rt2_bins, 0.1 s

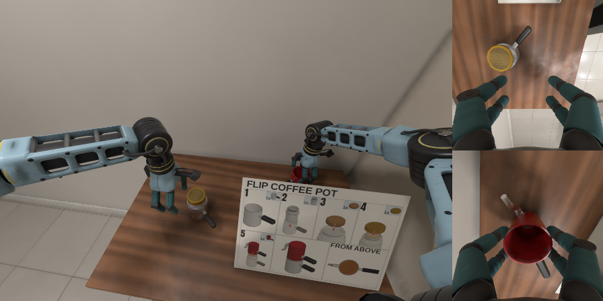R 529 -433 72, 0 0 -100, -99 14 0, 56, tips 19 -36 130, 19 36 131, -19 36 131, -19 -35 131. L 454 58 202, 0 0 -100, -92 38 0, 63, tips 19 39 131, 19 -39 131, -19 -40 131, -19 39 130. Base. Camera 135 -21 663, 71 -17 -69, -23 -97 0

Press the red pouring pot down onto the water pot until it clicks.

0 129 130 136 130 128 130 162 128 128 128 128 129 129 128 129 129 128 127 129 128 129 132 121 128 140 90 128 135 128 128 121 128 128 121 128 128 135 128 128 128 128
